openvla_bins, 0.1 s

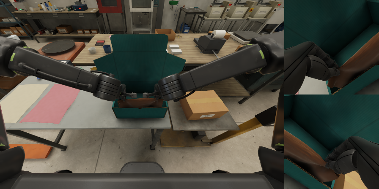R 76 18 487, 0 64 77, -1 -77 64, 0, tips 12 37 104, 19 45 106, 3 43 106, -11 38 102, -23 40 92. L -94 19 487, 0 64 77, 1 77 -64, 0, tips 14 -32 105, 18 -43 106, 4 -38 104, -10 -38 103, -23 -40 92. Base. Head 0 50. Camera 575, 0 -64 -77

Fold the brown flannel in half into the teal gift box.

128 128 132 129 128 128 0 128 128 128 128 128 128 128 128 128 128 128 128 128 128 128 128 128 132 129 128 128 0 128 128 128 128 128 128 128 128 128 128 128 128 128 128 128 128 128 128 128 128
